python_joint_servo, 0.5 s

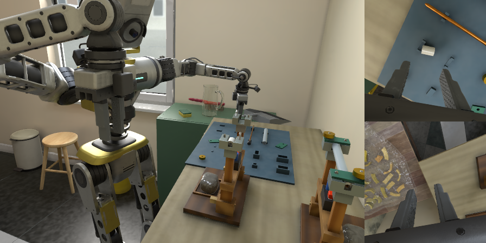R joints 139 61 -117 98 -66 103 -157, 403 -329 342, 0 0 -100, -20 98 0, 29. L joints 106 109 -109 94 -102 89 22, 233 618 104, -7 9 -99, 58 -81 -11, 48. Torso joints 466. Base. Camera 790 -615 532, -57 75 -34, 79 61 2
right.servo_j([2.422, 1.056, -2.039, 1.708, -1.143, 1.806, -2.739])
right.gripper.move(0.029)
left.servo_j([1.854, 1.908, -1.904, 1.641, -1.774, 1.559, 0.379])
left.gripper.move(0.048)
torso.move(0.466)
base.move(0.000, 0.000, 0.000)

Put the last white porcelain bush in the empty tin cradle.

left.servo_j([1.833, 1.886, -1.948, 1.591, -1.769, 1.489, 0.366])
